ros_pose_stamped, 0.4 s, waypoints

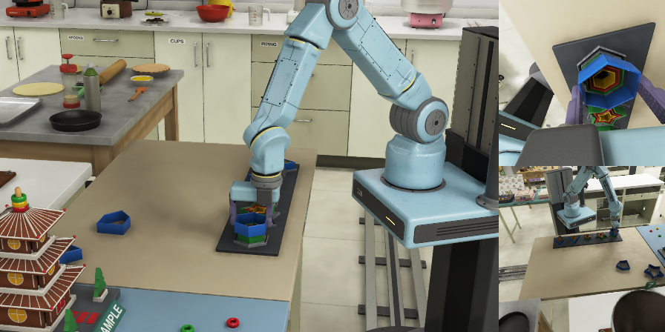R 504 154 859, -1 0 -100, 92 -40 -1, 68. Base. Camera 919 1495 1527, -25 -90 -36, -96 27 0
pose: {position: {x: 0.5041, y: 0.1538, z: 0.8590}, orientation: {x: -0.837, y: -0.546, z: 0.003, w: 0.002}}
gripper: {position: 0.0677}
base: {forward: 0.0000, left: 0.0000, turn_left: 0.000}

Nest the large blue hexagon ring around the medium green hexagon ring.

pose: {position: {x: 0.5038, y: 0.1529, z: 0.8352}, orientation: {x: -0.838, y: -0.546, z: 0.003, w: 0.002}}
gripper: {position: 0.0630}
base: {forward: 0.0000, left: -0.0001, turn_left: 0.000}
